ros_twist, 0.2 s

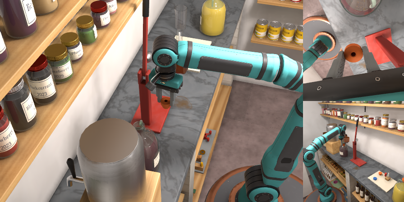R 435 187 267, 0 -1 -100, 100 10 0, 39. Base. Camera -77 1099 1284, 38 -61 -70, -86 -50 -4

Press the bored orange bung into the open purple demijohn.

twist: {linear: {x: 0.080, y: 0.215, z: 0.057}, angular: {x: -0.02, y: 0.02, z: 0.29}}
gripper: {position: 0.029}
cmd_vel: {linear: {x: 0.000, y: 0.000}, angular: {z: 0.00}}
